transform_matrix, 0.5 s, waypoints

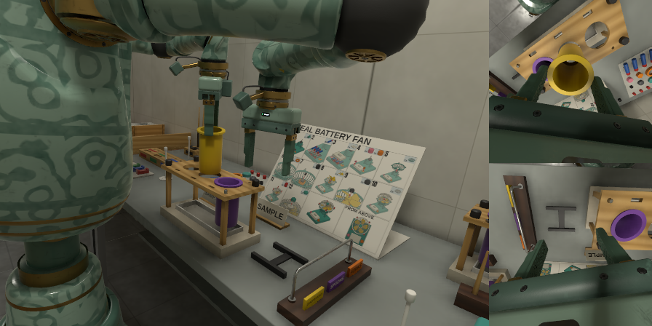R 353 -254 227, 0 0 -100, -27 96 0, 77. L 343 -67 279, 7 7 -99, 70 71 10, 69. Base. Camera -97 -669 395, 66 71 -26, 74 -66 7
right matrix: -0.963 -0.269 0.004 0.353 -0.269 0.963 -0.003 -0.254 -0.003 -0.003 -1.000 0.227; gripper: 0.077
left matrix: -0.714 0.697 0.071 0.343 0.700 0.710 0.074 -0.067 0.001 0.103 -0.995 0.279; gripper: 0.069
base: 0.000 0.000 0.000

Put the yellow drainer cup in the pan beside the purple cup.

right matrix: -0.963 -0.269 0.003 0.353 -0.269 0.963 -0.003 -0.253 -0.002 -0.003 -1.000 0.227
left matrix: -0.714 0.697 0.070 0.344 0.701 0.710 0.073 -0.067 0.001 0.101 -0.995 0.266; gripper: 0.063
